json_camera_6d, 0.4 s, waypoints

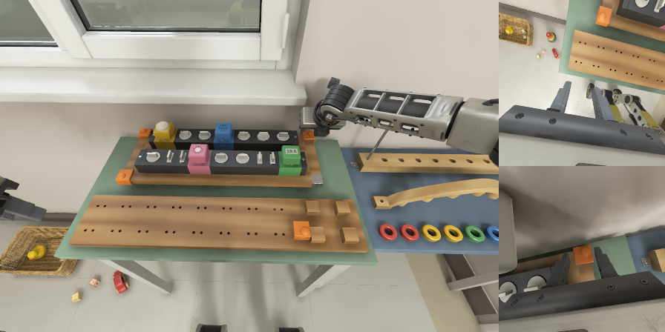R 196 -118 672, 2 9 100, 100 3 -2, 46. L -387 80 364, 0 47 88, 100 2 -1, 40. Base. Head 2 52. Camera 541, 0 -62 -78
{"right": {"position": [0.196, -0.118, 0.672], "rotation": [0.030, -0.996, 0.087, 0.999, 0.028, -0.020], "gripper": 0.046}, "left": {"position": [-0.387, 0.080, 0.364], "rotation": [0.025, -0.881, 0.473, 1.000, 0.022, -0.012], "gripper": 0.040}, "base": [0.000, 0.000, 0.000], "head": [0.027, 0.900]}

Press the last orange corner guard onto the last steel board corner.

{"right": {"position": [0.192, -0.065, 0.606], "rotation": [0.429, -0.888, 0.165, 0.896, 0.397, -0.198], "gripper": 0.056}, "left": {"position": [-0.387, 0.080, 0.364], "rotation": [0.025, -0.881, 0.473, 1.000, 0.022, -0.012], "gripper": 0.040}, "base": [0.000, 0.000, 0.000], "head": [0.028, 0.900]}
